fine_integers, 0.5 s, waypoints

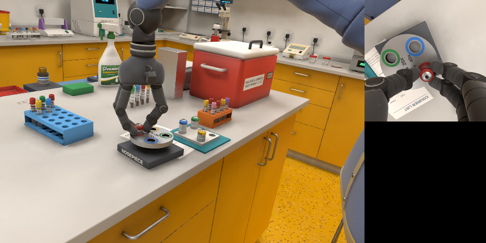R 665 25 80, -1 0 -100, 73 68 -1, 14, tips 0 -19 176, 15 17 178, -15 17 178. Base. Camera 298 658 380, 34 -87 -36, -91 -40 10
66488,2540,7996,-12483,-28770,90,1391,0,-1948,17649,1517,1709,17792,-1517,1677,17755,0,0,0

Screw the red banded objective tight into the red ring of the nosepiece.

66671,2621,9196,-1055,-31313,43,2716,0,-2520,17668,1517,2386,17787,-1517,2492,17778,-100,2,1
